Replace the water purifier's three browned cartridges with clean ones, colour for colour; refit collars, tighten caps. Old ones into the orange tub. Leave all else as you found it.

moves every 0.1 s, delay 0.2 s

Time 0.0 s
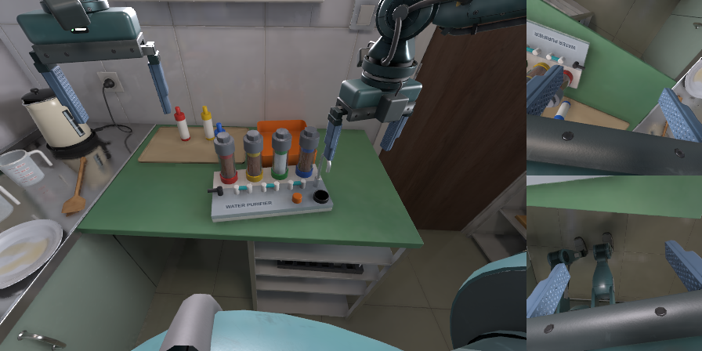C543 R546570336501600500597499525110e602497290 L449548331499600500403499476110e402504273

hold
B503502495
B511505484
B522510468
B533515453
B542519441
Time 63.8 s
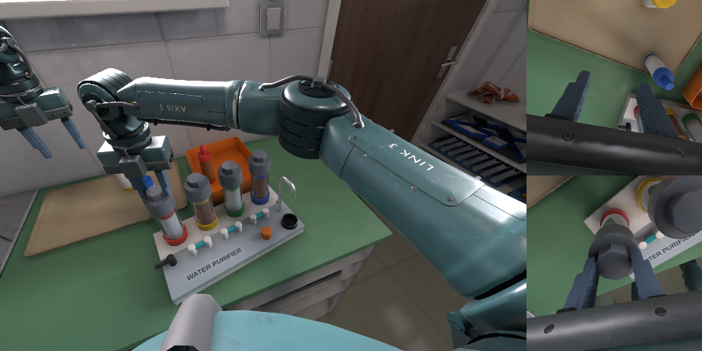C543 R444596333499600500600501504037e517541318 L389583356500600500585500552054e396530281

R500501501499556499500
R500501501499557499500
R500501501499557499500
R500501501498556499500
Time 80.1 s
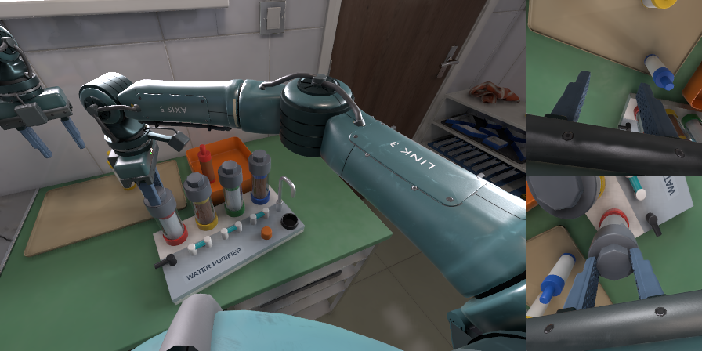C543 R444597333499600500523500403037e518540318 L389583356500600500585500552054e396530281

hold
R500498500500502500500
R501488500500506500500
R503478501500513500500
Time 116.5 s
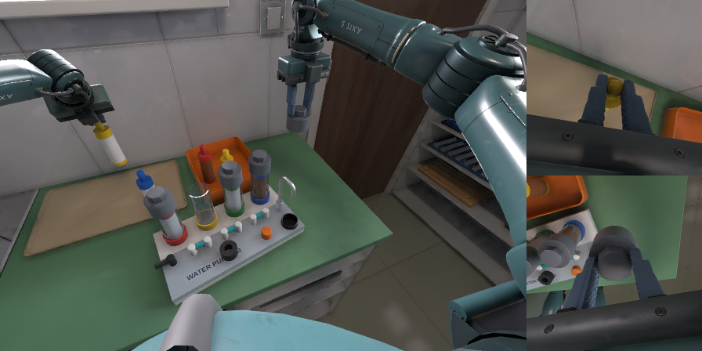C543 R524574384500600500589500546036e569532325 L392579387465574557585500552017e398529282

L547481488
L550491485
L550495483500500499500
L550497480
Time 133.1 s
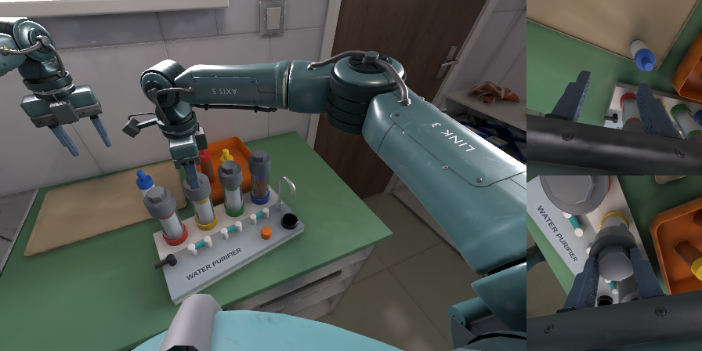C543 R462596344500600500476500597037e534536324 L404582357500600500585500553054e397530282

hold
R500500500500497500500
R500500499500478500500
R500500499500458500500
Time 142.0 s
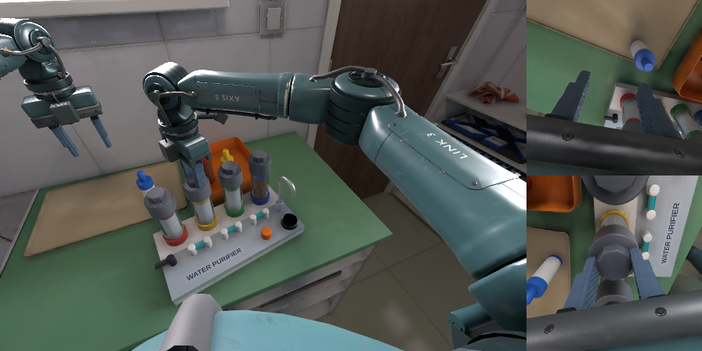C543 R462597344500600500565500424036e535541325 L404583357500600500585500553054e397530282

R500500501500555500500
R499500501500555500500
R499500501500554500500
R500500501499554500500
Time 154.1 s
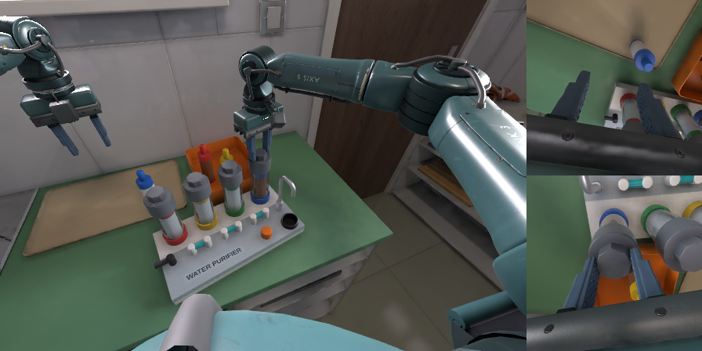C543 R499595367500600500430500429036e563539327 L404582357500600500585500553054e397530282

R501500500500448500500
R501500500500448501500
R501500500500448501500e501497500
R501500500500448500500
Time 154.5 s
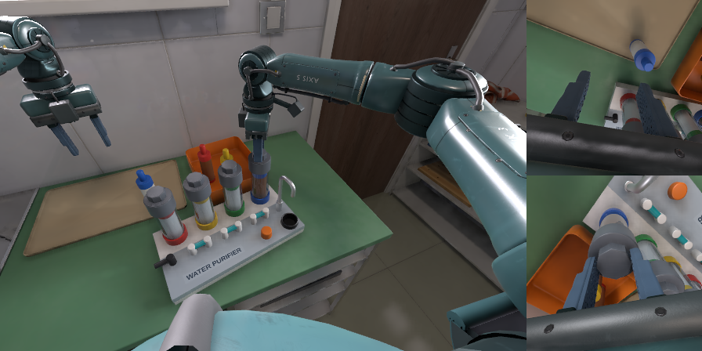C543 R499595367500600500500500400036e563540327 L404582357500600500585500553054e397530282

R501500500501448500500
R501500500501448500500
R501500500501448501500
R500500500501448501500
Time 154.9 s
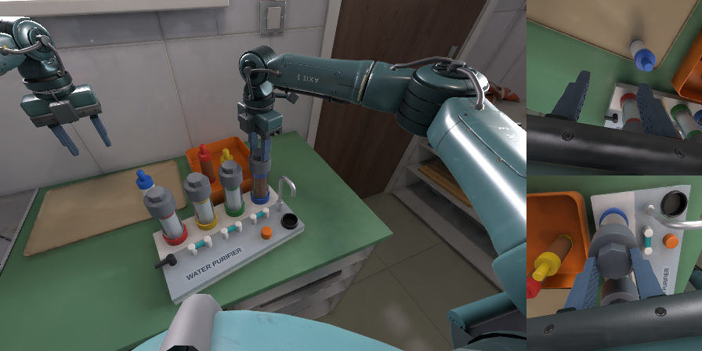C543 R499595367500600499570500428036e563540327 L404582357500600500585500553054e397530282

R500500500501448501500
R500500500501448501500
R500500500501448501500
R500500499500448501500
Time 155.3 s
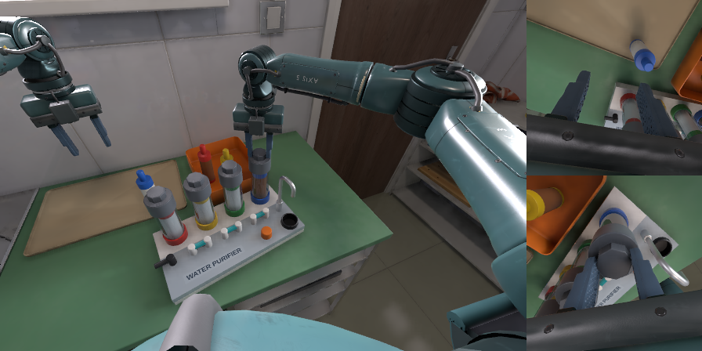C543 R499595367501600500600499498036e563540327 L404582357500600500585500553054e397530282

R500500499500452501510
R500500499500470501509
R500500500500489501500
R500500500500498501500
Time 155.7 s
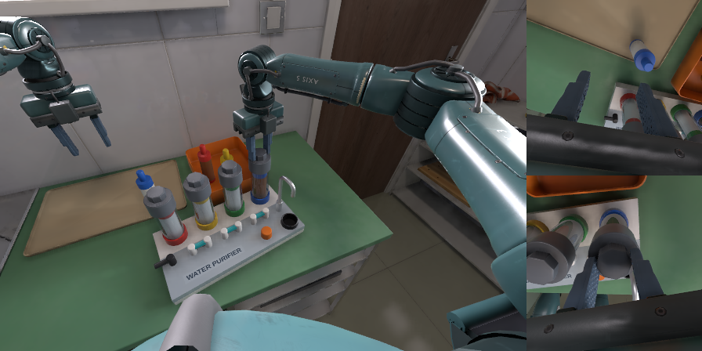C543 R499595366501600500575499566038e563541327 L404582357500600500585500553054e397530282

R500500500500503500500
R500500500500522500500
R500500500500541500500
R500500500499550500500
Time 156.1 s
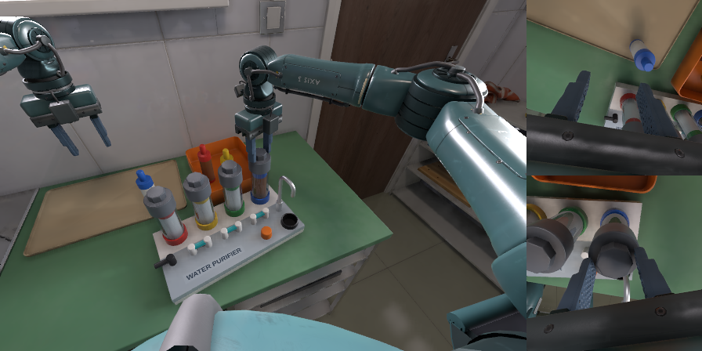C543 R499595366500600500569500573045e563541327 L404582357500600500585500553054e397530282

R500500500499552500500
R499500500500552500500e499495500
R500500500500552500500
R500499500500552500500
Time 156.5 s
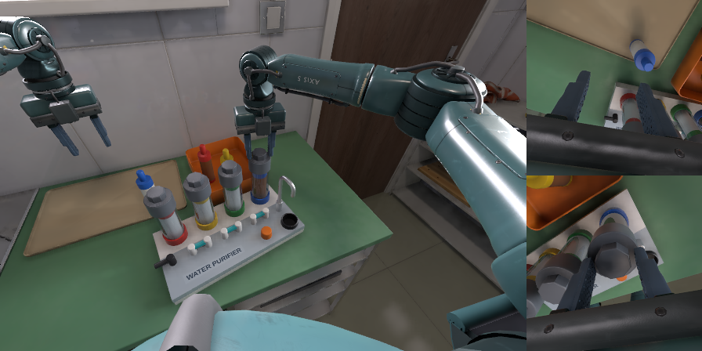C543 R499595366500600500599500513045e563541327 L404582357500600500585500553054e397530282

R500500500500552500500
R500500500500552500500
R500500500499552500500
R500500500499552500500
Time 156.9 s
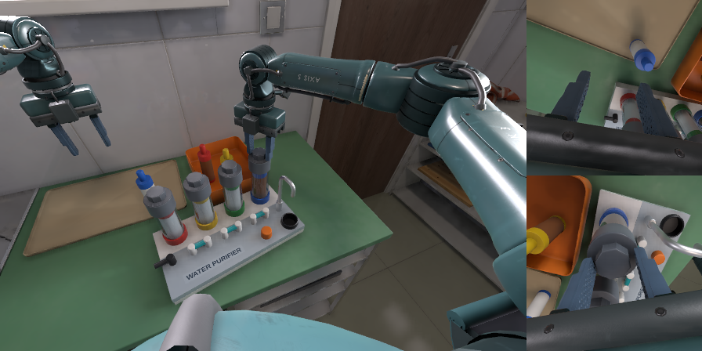C543 R499595366500600500580500440045e563540327 L404582357500600500585500553054e397530282

R500500500500551500500
R500500500500551500500
R500500500500552500500
R500500501500552500500
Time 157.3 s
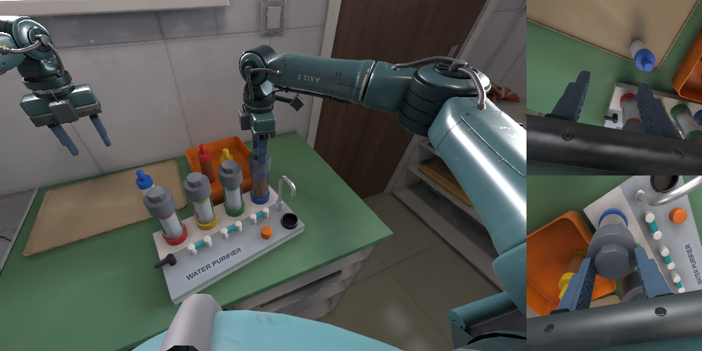C543 R499595366500600500516500401045e563539327 L404582357500600500585500553054e397530282

R500500500499552500500
R500500500499552500500
R500500500500552499500
R500500500500552499500
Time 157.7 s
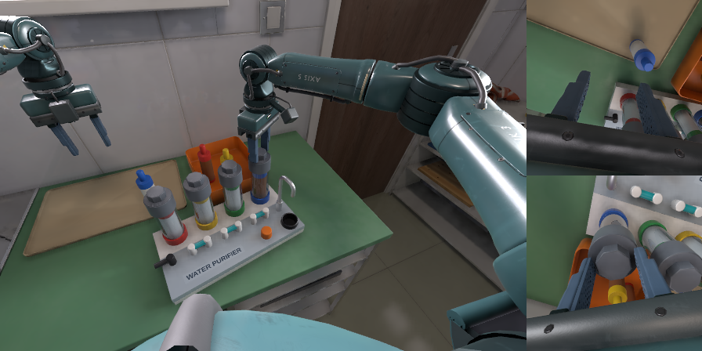C543 R499595366499600500442500418045e563539327 L404582357500600500585500553054e397530282

R500500500500548500500
R500500500500530500500
R500500500500511500500
hold
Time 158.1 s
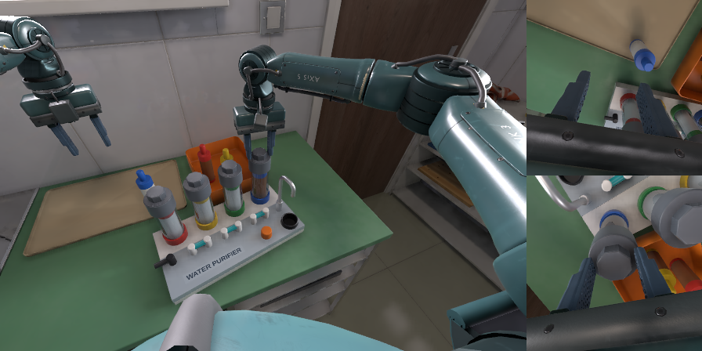C543 R499595366500600500402500480045e563539327 L404582357500600500585500553054e397530282

hold
R500500500500500500460
R500500500500500500460
R500500500500500500460
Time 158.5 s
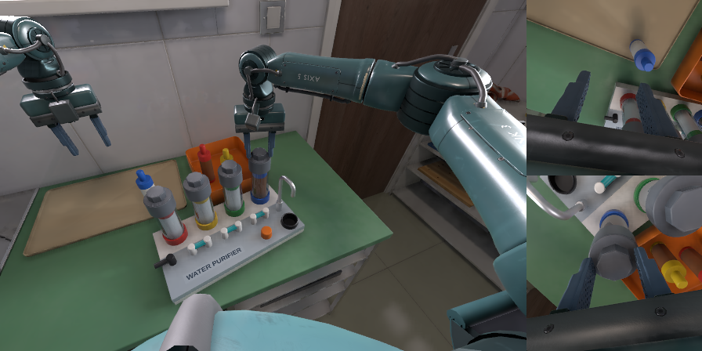C543 R499595366500600500401500490045e563539327 L404582357500600500585500553054e397530282

R500500500500500500490
R500500500500496500490
R500500500500478500490e500498500
R500500500500459500500
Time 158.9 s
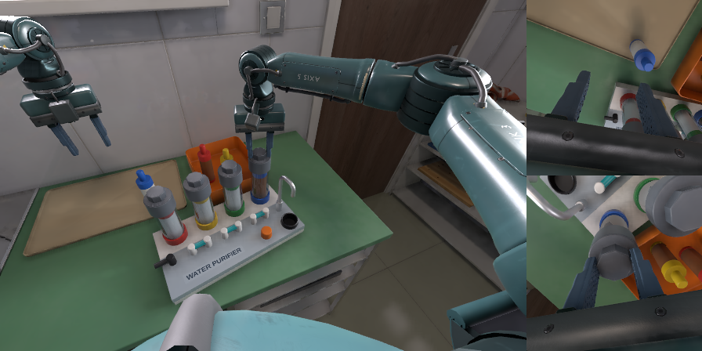C543 R499595366500600500401500489037e563539327 L404582357500600500585500553054e397530282

R500500500500450500500
R500500500500449500500
R500500500500448501500
R500500500500448501500
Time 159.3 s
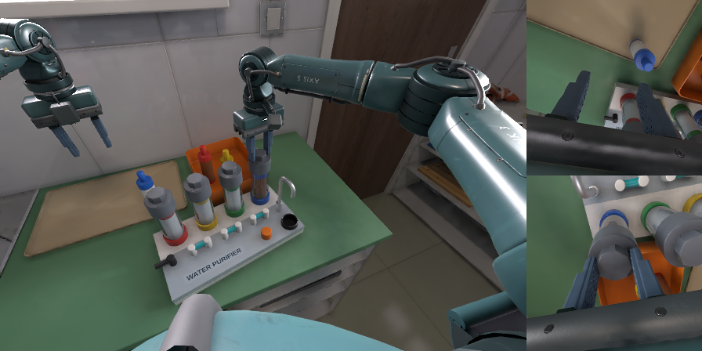C543 R499596367500600500424500435036e563539327 L404583357500600500585500553054e397530282

R499500499500448501500
R499500499500448501500
R499500499500448501500
R499500499500448501500
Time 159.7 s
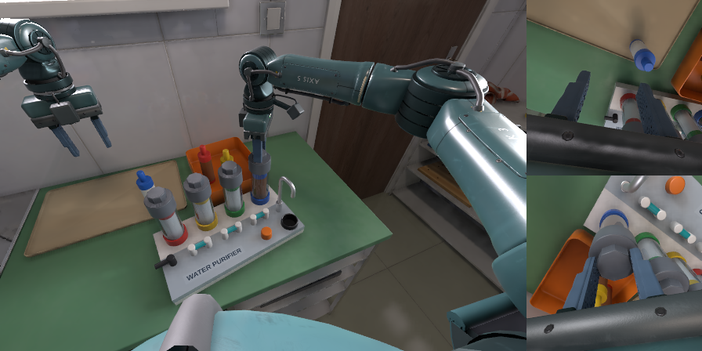C543 R499596367500600500490500400036e563540327 L404583357500600500585500553054e397530282

R499500499500448501500
R499500498500448501500
R499500498500448501500
R499500498500447501500
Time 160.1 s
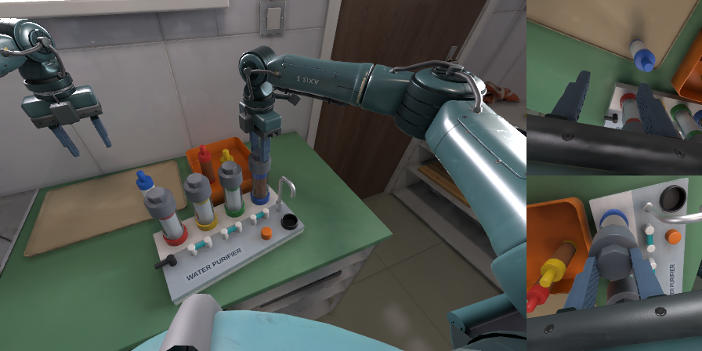C543 R499596367500600500562500422036e563541327 L404583357500600500585500553054e397530282

R500500498500447501500e501497500
R500500498500448501500
R500500498500448501500
R500500498500448501500
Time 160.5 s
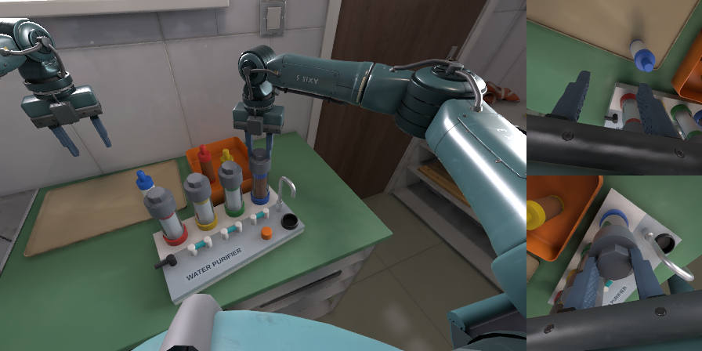C543 R499595367501600500599499488036e563540327 L404582357500600500585500553054e397530282

R500500498500448501500
R501499498499451501500
R501498498499469500500
R501497498
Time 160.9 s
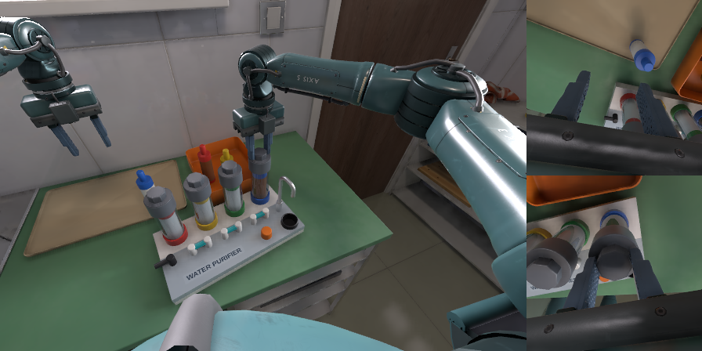C543 R499595367500600501580500560036e563540327 L404582357500600500585500553054e397530282

R501496498
hold
hold
hold
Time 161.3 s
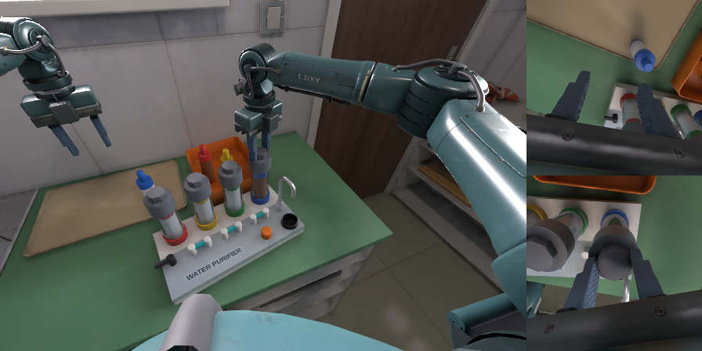C543 R499594367500600501568500574036e563540327 L404582357500600500585500553054e397530282

R500487499 L514501501501502501500
R503474500499502500500 L530501502503504502500
R516468507500508500500 L544501504504506502500
R531472514500514500500 L551503505504507502500
R541479519500516500500 L555504506504507502500
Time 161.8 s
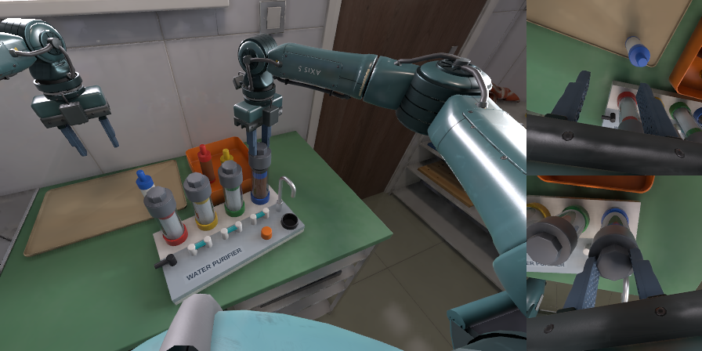C543 R499589367500600500568500573036e563538327 L411583357499600501587500550054e398530282

R545486521500516500500 L555503505504507502500
R546490521500515500500 L554503505505507502500
R546492522500515500500 L555503505505507502500
R546493522500514500500 L555504505505508501500
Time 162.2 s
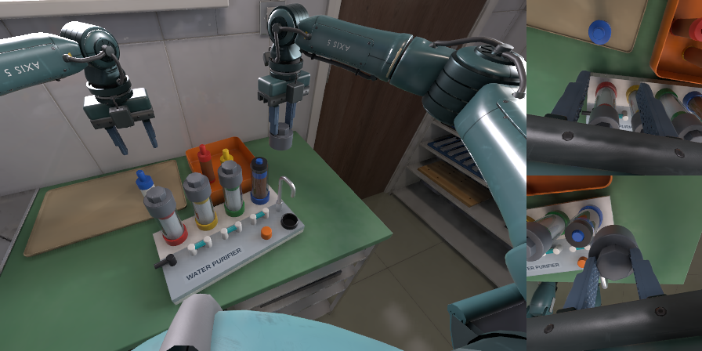C543 R515579374500600500582500557036e571534325 L433584359496600508591501541054e404529286

R546494522500514500500 L555504505504508501500
R547494521500514500500 L554504505504507501500
R546494521500514499500 L555503505505507501500
R538494518500512499500 L555503505505507501500
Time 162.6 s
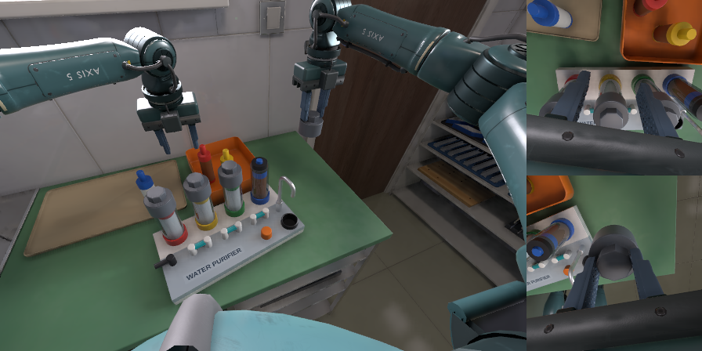C543 R535576383499600500593501537036e579533323 L457586361495599515595500530054e415529292

R528495513500509500500 L555504505505508501500
R515497507 L554508505505508501500e539502507
R505499503 L552511504506508501500
R500500501501500499500 L541515504505507501500
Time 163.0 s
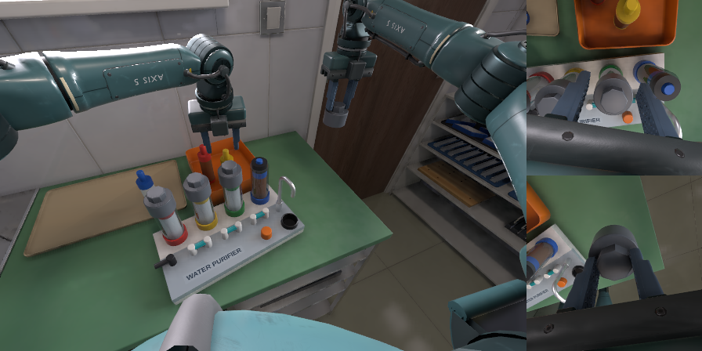C543 R552574391499600499598501520036e580532323 L481587363495597523598500519054e430530297

L528517503504506500500
L514512502
hold
hold
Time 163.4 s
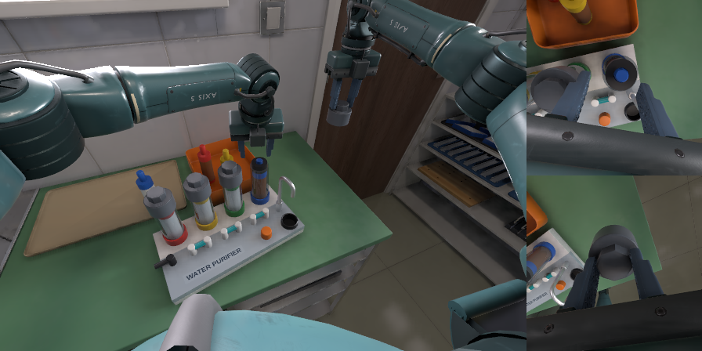C543 R553574392500600500598500519036e580532323 L499593364497595530600501509054e444533299

hold
L500508502
L500515505
L500519506
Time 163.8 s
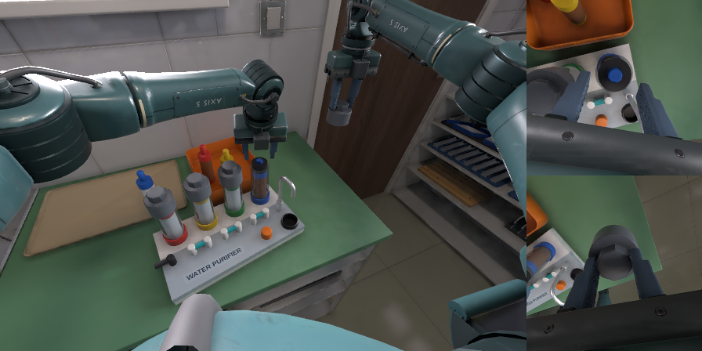C543 R553574392500600500598500519036e580532323 L500595365497595531600500508054e445533299

L499517506
L499510503501500500500
L500503501
hold
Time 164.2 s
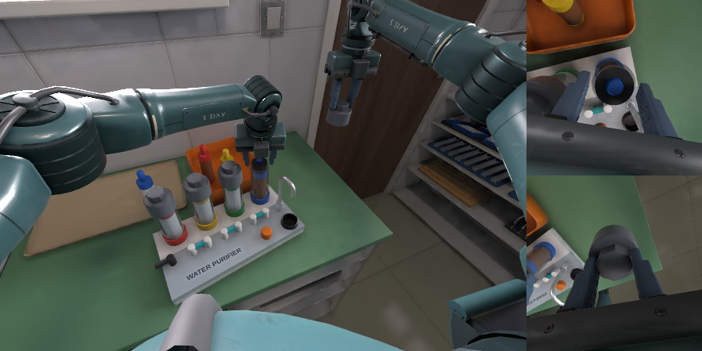C543 R553574392500600500598500519036e580532323 L500602367497595531600500508054e446538299

hold
L500500500500500500483
hold
hold
hold
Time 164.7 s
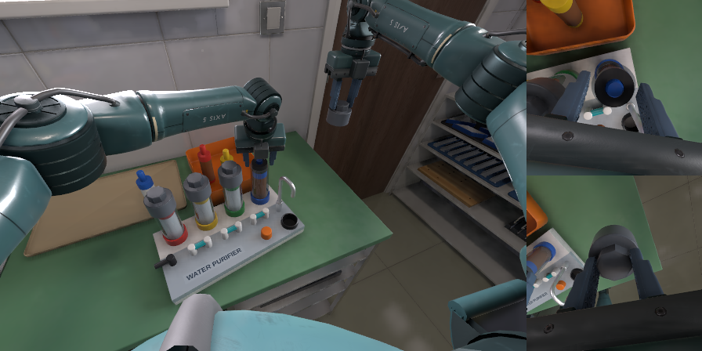C543 R553574392500600500598500519036e580532323 L500602367497595531600500508051e446538299

L500498499
L500488499500500500493
L500476499500500500504
L499466495500498500500
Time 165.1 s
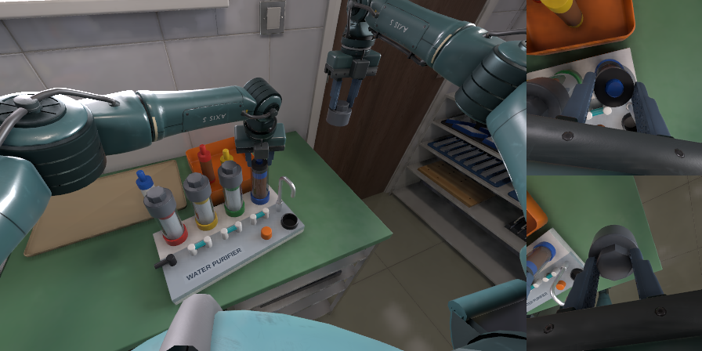C543 R553574392500600500598500519036e580532323 L500602367497595531600500508042e446538299

L498464487500495500500
L494474471500491500500
L491489455499489500500
L489504449499490500500
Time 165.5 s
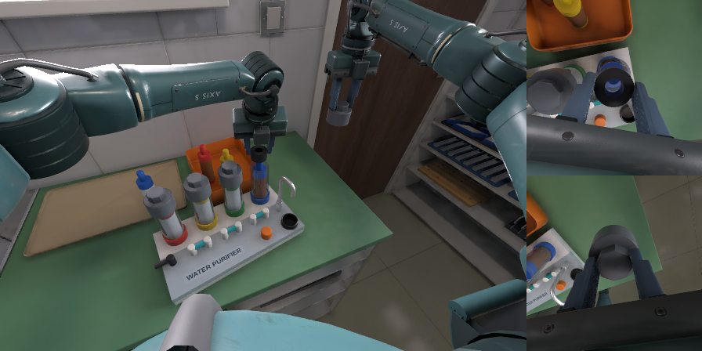C543 R553574392500600500598500519036e580532323 L499589364496595531599500512042e444531298

L490515449499491500500
L491527454499490500500
L492537461499490500500
L494546470500490500500
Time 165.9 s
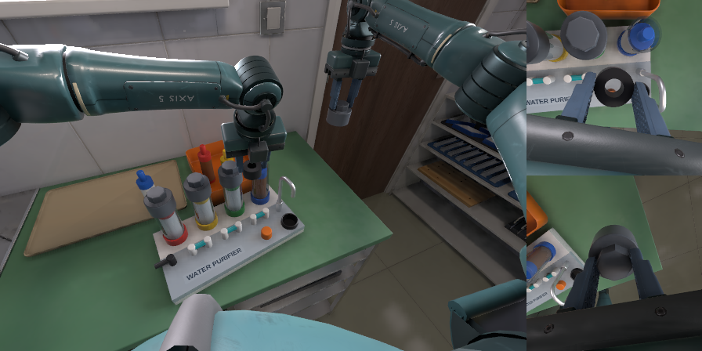C543 R553574392500600500598500519036e580532323 L495589344492595530597500526042e432524296

L496550478500490500500e504518505
L497553485499490500500e508523506
L498553490500491500500
L499548494500493500500
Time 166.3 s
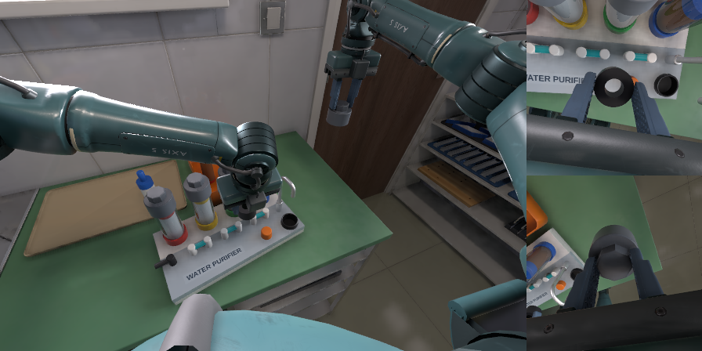C543 R553574392500600500598500519036e580532323 L492608330487595529591500541042e430529297

L500541497500494500500
L499529499500496500500
L500518500
L500508500
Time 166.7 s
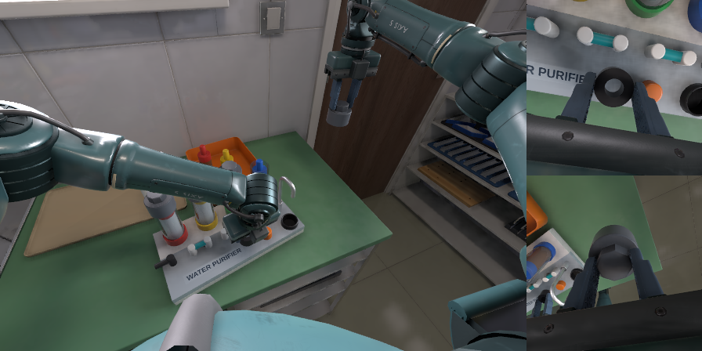C543 R553574392500600500598500519036e580532323 L492629327484595527586500551042e435542299

hold
hold
R500500500 L500502499
L500501500500500499511
hold
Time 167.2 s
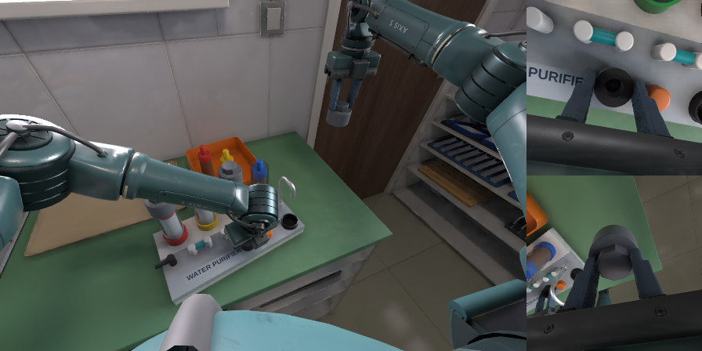C543 R553574392500600500598500519036e580532323 L492633327483595527585500552042e436544299

hold
hold
L500497500
L500485500500501500500
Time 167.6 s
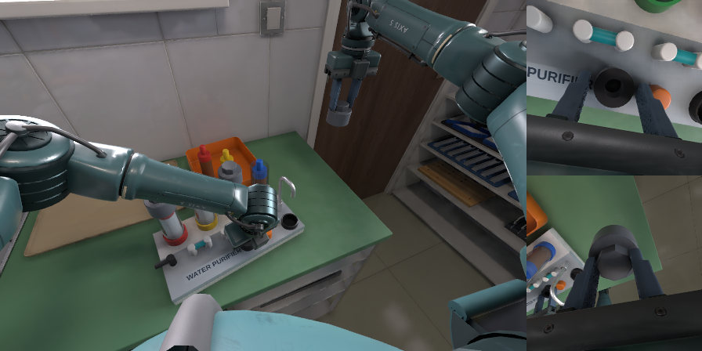C543 R553574392500600500598500519036e580532323 L492633327484595527585499552053e435545299

L500470500500502501500
L501457501501504501500
L502449501502506501480e493465495
L504445504502506501500
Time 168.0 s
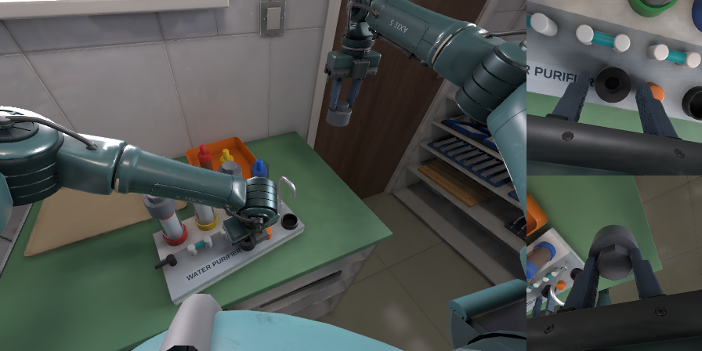C543 R553574392500600500598500519036e580532323 L491627327484595527586500551053e434541299

L507446507502507502500
L513451513503508502500
L519459521503508501500
L523477534502508501500
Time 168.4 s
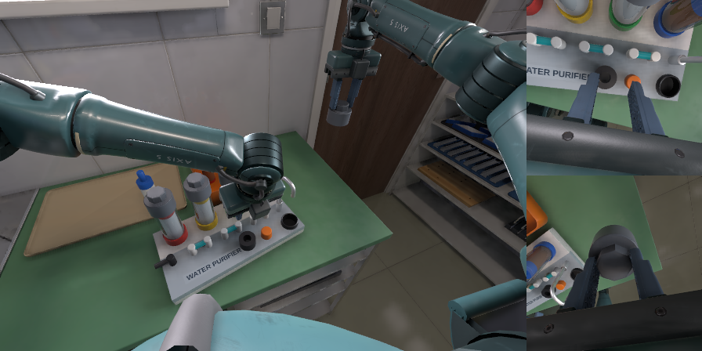C543 R553574392500600500598500519036e580532323 L493604329485594532590500543033e432526296

L521495545503507501500
L511504551503507501500
L500506553503506501500
L493505547503505500500
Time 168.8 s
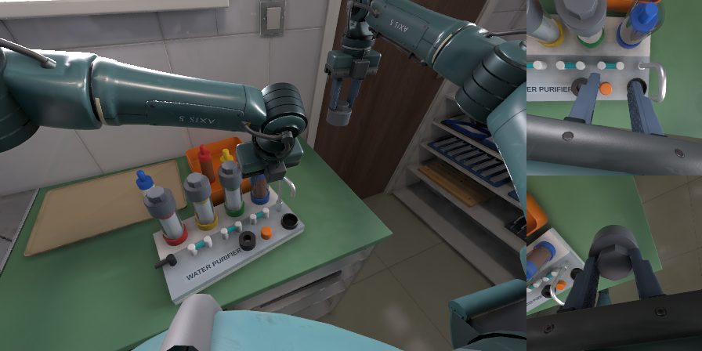C543 R553574392500600500598500519036e580532323 L502593343488592537595500532033e440524297

L491504536502504500500
L494503520502503501500
L498501507
hold
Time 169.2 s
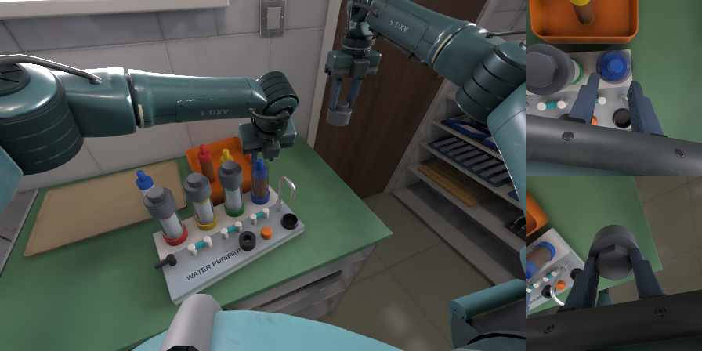C543 R553574392500600500598500519036e580532323 L501594362490591540597500524033e445531298

hold
L498508503
L498515506
L498518507499500499500
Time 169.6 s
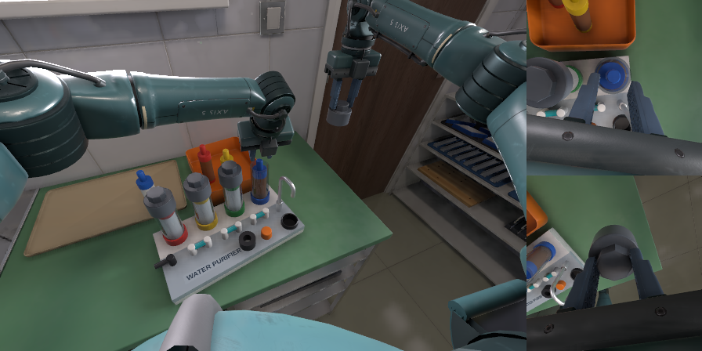C543 R553574392500600500598500519036e580532323 L501594364490590542597500523033e445531298

L498516506
L498510504
hold
hold
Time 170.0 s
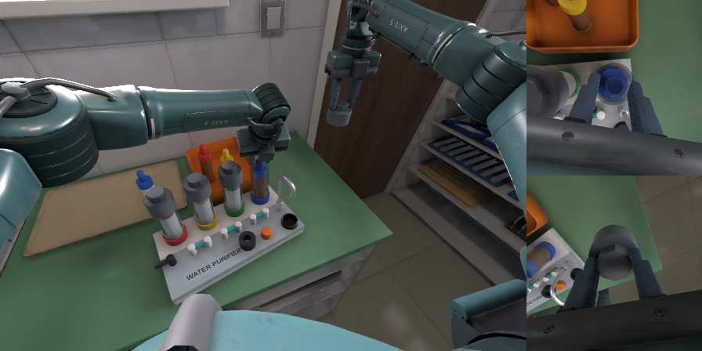C543 R553574392500600500598500519036e580532323 L500601366491591541597500523033e446536299

L501500499500500500467
hold
hold
hold
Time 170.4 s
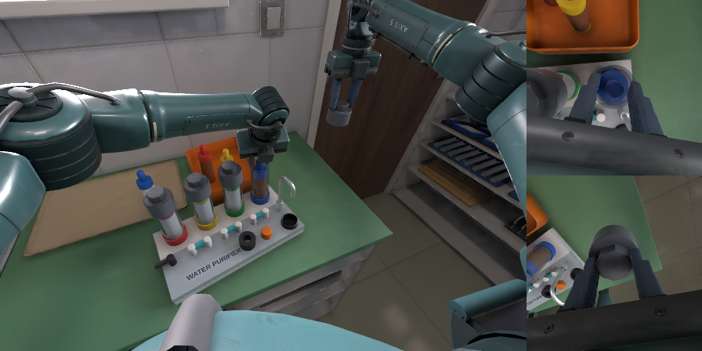C543 R553574392500600500598500519036e580532323 L500602367491591541597500523029e446536299

L500498500
L500487500
L500473500
L500458499
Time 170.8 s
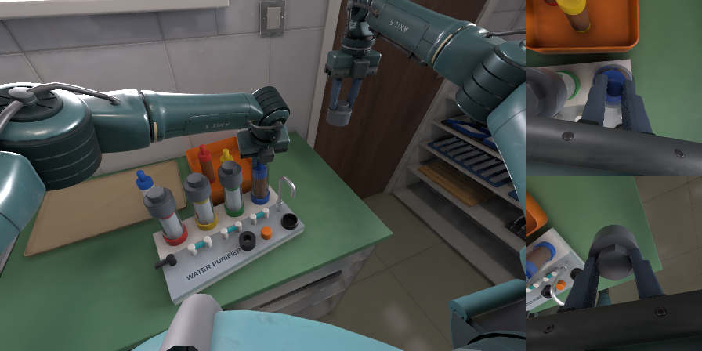C543 R553574392500600500598500519036e580532323 L500602367491591541597500523017e446536299

L499450499
L500445499
L500445499
L500447498
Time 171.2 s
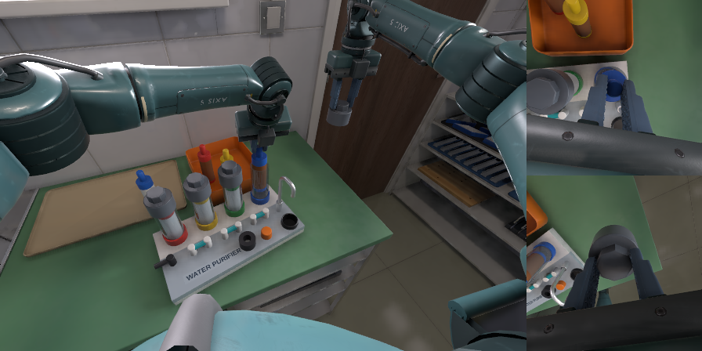C543 R553574392500600500598500519036e580532322 L500588367491591541597500523017e446529298

L497450499501499500500
L485456504501497500500
L471467510500495500500
L460486516499494500500
